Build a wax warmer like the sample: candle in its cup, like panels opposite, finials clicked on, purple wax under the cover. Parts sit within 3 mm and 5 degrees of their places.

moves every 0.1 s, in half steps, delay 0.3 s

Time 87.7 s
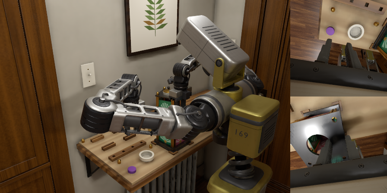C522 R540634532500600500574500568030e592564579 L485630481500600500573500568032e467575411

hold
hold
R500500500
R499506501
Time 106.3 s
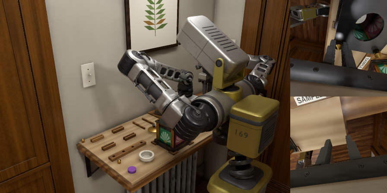C522 R583630581500600500574500568033e654588576 L548638524511599509432501574016e488557479

L500498500
L500486500
L494472500500502500500
L473468500499510501500
L448474501496520504500
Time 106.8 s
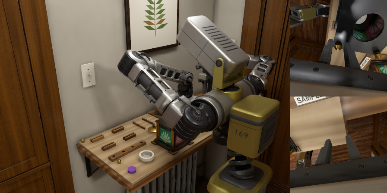C522 R583630581500600500574500568033e654588576 L548638524511599509432501574026e488557479

L417486503496528507500e463514464
L393496503495536509507e455520457
L381500503495542509500e455526457
L378502503496544510500
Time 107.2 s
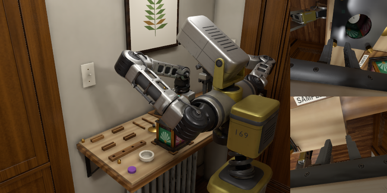C522 R583630581500600500574500568033e654588576 L542632524510599507438501579026e484557475

L378502503496544513500
L378500503496544513500
L377498505498542511500
L376500506498542511500
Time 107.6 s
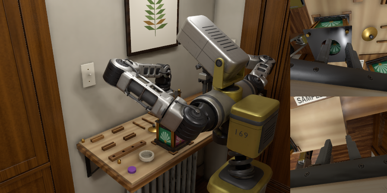C522 R583630581500600500574500568033e654588576 L521632525506600502459500591033e475562466

L379500506499544513500
L379500506501544511500e487512475
L377498508502544513500
L379500509502544513500
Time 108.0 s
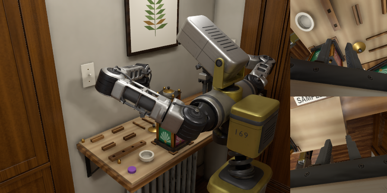C522 R583630581500600500574500568033e654588576 L491632526497600499494500600033e469568458

L380508507503544511500
L379518509505544510500
L379538509506544511500
L380558510506544511500
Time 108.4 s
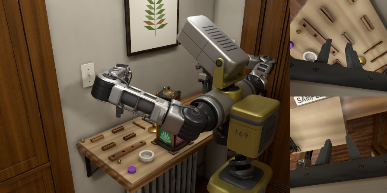C522 R583630581500600500574500568033e654588576 L465632527489599503526500597033e467571454

L383576510506542511500
L390582511508540510500
L414582509506532508500
L442574507506522505500
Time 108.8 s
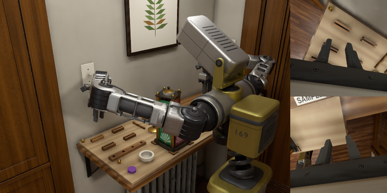C522 R583630581500600500574500568033e654588576 L439640529484598511555500584033e464580453

L472554507
L493534505501504501500
L502514504
hold
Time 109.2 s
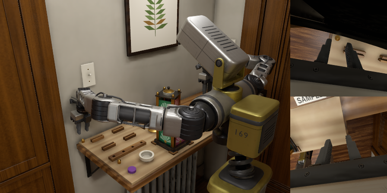C522 R583630581500600500574500568033e654588576 L420657530483597518573500569033e463592457

hold
L501500501
hold
hold
L503514500
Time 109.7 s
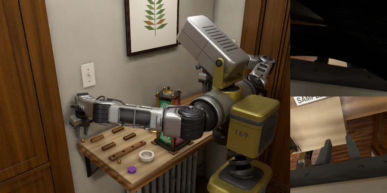C522 R583630581500600500574500568033e654588576 L419661530483597519574500567033e464595458

L506526500
L504532498
L501530499501500501490
L500522500
L500512500
